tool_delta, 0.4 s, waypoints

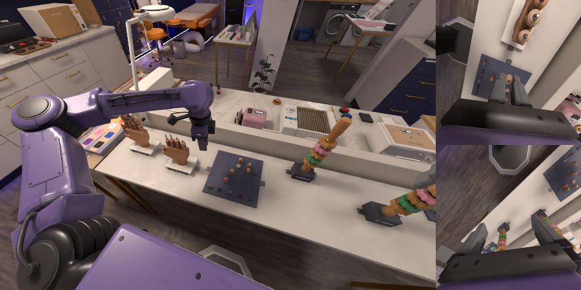R 373 224 75, 0 100 0, -65 0 76, 94. L -54 436 368, 1 100 0, 9 -1 100, 17. Base. Camera 618, 0 76 65, 100 0 0

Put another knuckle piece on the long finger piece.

R500500500 L608517446501501522494 B500500500
